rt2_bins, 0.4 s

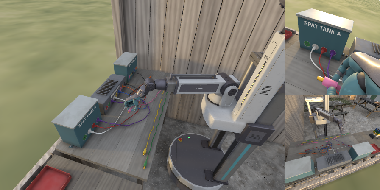R 649 244 183, 0 41 -91, 99 -14 -7, 0, tips 17 35 104, 19 59 104, 7 32 71, -8 28 65, -17 31 56. Base. Camera 425 943 902, 15 -77 -62, -98 -21 2

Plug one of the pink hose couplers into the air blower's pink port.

0 175 67 153 127 132 74 255 128 129 127 128 127 127 128 128 128 128 128 128 128 128 128 128 128 128
